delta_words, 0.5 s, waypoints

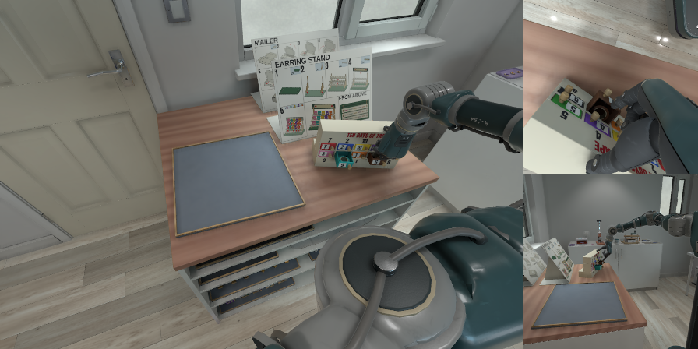R 380 466 552, 4 59 81, -3 81 -59, 50, tips 16 4 127, 16 95 127, 7 44 75, -10 40 66, -21 39 60. Base. Head -50 48. Camera 1421, 0 74 67, 100 0 0

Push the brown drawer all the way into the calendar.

R near 1 tipaway 0 open 10t499490498i499502498m500500500l500500500 B500500500
